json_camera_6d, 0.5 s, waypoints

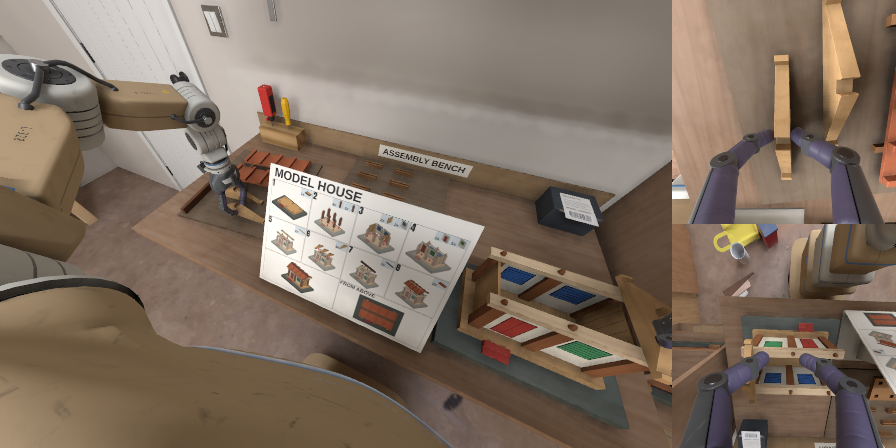R 384 131 231, 0 65 76, -90 -33 27, 34, tips 0 -25 146, 0 25 147. L -303 -53 698, 0 64 77, 39 -70 59, 17, tips 0 16 146, 0 -18 147. Base. Head 25 50. Camera 549, 0 -64 -77
{"right": {"position": [0.384, 0.131, 0.231], "rotation": [-0.428, 0.690, -0.584, -0.904, -0.329, 0.273], "gripper": 0.034, "thumb": [0.000, -0.025, 0.146], "index": [0.000, 0.025, 0.147]}, "left": {"position": [-0.303, -0.053, 0.698], "rotation": [-0.919, -0.306, 0.250, 0.395, -0.704, 0.590], "gripper": 0.017, "thumb": [0.000, 0.016, 0.146], "index": [0.000, -0.018, 0.147]}, "base": [0.000, 0.000, 0.000], "head": [0.435, 0.873]}

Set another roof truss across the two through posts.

{"right": {"position": [0.384, 0.131, 0.231], "rotation": [-0.428, 0.689, -0.585, -0.904, -0.330, 0.272], "gripper": 0.034, "thumb": [0.000, -0.026, 0.146], "index": [0.000, 0.025, 0.147]}, "left": {"position": [-0.303, -0.053, 0.698], "rotation": [-0.919, -0.306, 0.250, 0.395, -0.704, 0.590], "gripper": 0.000, "thumb": [0.000, -0.007, 0.135], "index": [0.000, 0.015, 0.130]}, "base": [0.000, 0.000, 0.000], "head": [0.433, 0.873]}
